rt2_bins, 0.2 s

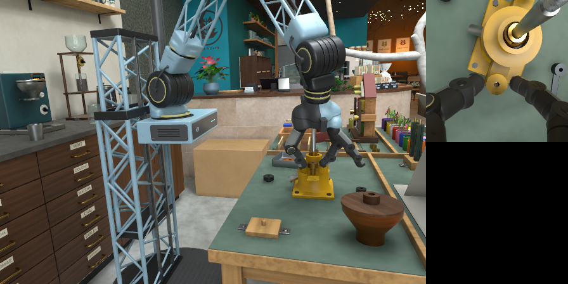R 565 -262 107, -3 31 -95, 97 24 5, 32, tips 0 -28 175, 30 108 170, 0 27 178, -30 110 168. Camera 544 -1109 349, -28 94 -21, 96 27 -6

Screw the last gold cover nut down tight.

0 128 128 128 128 127 203 199 128 128 128 128 133 124 128 128 128 128 131 125
